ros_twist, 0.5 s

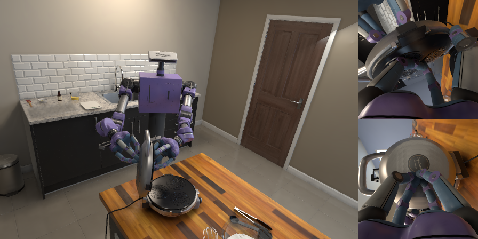R 892 -216 248, 76 60 -25, -58 44 -69, 2, tips 0 -20 182, 15 -11 180, 13 1 172, 5 -9 169. L 908 -155 227, 57 -78 -26, -54 -12 -83, 195, tips 0 109 180, -9 -1 163, -1 -119 175, -17 2 181. Camera 1818 -273 873, -89 23 -40, 21 97 10

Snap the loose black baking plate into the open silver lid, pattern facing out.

right_twist: {linear: {x: 0.003, y: -0.036, z: 0.006}, angular: {x: 0.00, y: 0.00, z: 0.00}}
right_gripper: {position: 0.000}
right_thumb: {thumb_x: 0.000, thumb_y: -0.022, thumb_z: 0.021}
right_index: {index_x: 0.031, index_y: 0.003, index_z: 0.034}
right_middle: {middle_x: -0.003, middle_y: 0.028, middle_z: 0.030}
right_ring: {ring_x: -0.027, ring_y: 0.002, ring_z: 0.028}
left_twist: {linear: {x: 0.000, y: 0.041, z: -0.006}, angular: {x: -0.16, y: -0.01, z: 0.04}}
left_gripper: {position: 0.195}
left_thumb: {thumb_x: 0.000, thumb_y: 0.000, thumb_z: 0.000}
left_index: {index_x: -0.006, index_y: 0.008, index_z: -0.001}
left_middle: {middle_x: 0.002, middle_y: 0.000, middle_z: -0.002}
left_ring: {ring_x: 0.000, ring_y: 0.000, ring_z: 0.000}
